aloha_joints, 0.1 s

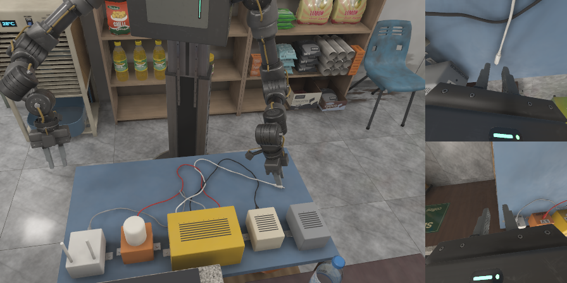R joints 39 42 -40 93 -74 -36 87, 557 -316 139, 34 16 -93, -43 91 0, 28. L joints -2 20 0 102 -15 -96 94, 416 435 49, 8 37 -93, -98 21 0, 26. Torso joints 856. Base. Camera 1202 229 937, -73 -5 -69, -12 99 6
[-0.027, 0.349, -0.001, 1.782, -0.261, -1.679, 1.640, 0.24, 0.675, 0.741, -0.703, 1.623, -1.300, -0.635, 1.515, 0.26, 0.856, 0.000, 0.000, 0.000]

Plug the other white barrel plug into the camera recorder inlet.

[-0.027, 0.356, -0.015, 1.761, -0.258, -1.658, 1.651, 0.24, 0.676, 0.741, -0.704, 1.622, -1.301, -0.635, 1.515, 0.26, 0.856, 0.000, 0.000, 0.000]
